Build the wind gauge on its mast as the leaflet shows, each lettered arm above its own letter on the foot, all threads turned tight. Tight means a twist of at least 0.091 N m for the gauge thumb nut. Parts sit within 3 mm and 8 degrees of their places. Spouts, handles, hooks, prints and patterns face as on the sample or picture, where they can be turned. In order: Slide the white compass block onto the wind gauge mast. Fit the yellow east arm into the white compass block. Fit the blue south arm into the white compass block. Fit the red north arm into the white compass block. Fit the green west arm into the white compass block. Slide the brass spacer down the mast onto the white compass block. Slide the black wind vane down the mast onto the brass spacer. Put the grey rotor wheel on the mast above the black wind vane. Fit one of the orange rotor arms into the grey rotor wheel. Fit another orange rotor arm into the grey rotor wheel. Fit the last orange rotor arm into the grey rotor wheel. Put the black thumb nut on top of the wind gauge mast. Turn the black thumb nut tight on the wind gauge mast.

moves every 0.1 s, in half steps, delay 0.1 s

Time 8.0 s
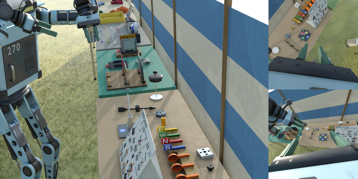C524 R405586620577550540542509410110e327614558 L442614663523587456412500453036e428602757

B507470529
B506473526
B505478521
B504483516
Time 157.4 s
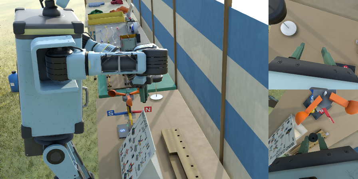C524 R496675623500600499532501595030e509603552 L504707701550587505510500401060e413628728

R434482573502472500500
R447488555502480500500
R465494536502488500500
R485498517
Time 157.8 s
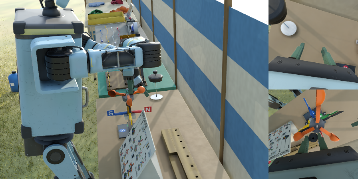C524 R483672637500600500515500599030e504603565 L504707701550587505510500401060e413628728

hold
hold
hold
hold
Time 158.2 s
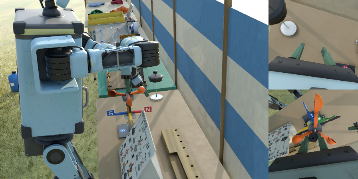C524 R482671638500600500513500599030e504603566 L504707701550587505510500401060e413628728

hold
R500500500498500500500
hold
hold
hold
